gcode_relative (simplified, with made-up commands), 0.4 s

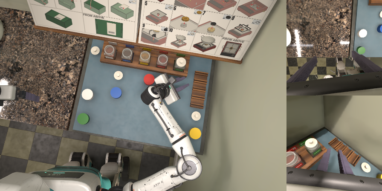R 555 -527 139, 37 -65 -67, -88 -48 -1, 27. L 440 175 279, 0 0 -100, 0 -100 0, 128. Base. Camera 332 -328 1158, 15 0 -99, 2 -100 1

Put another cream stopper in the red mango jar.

T1 G91 G1 X-82.5 Y-36.9 Z-35.4 A5.2 B3.0 C-27.9 S27.4
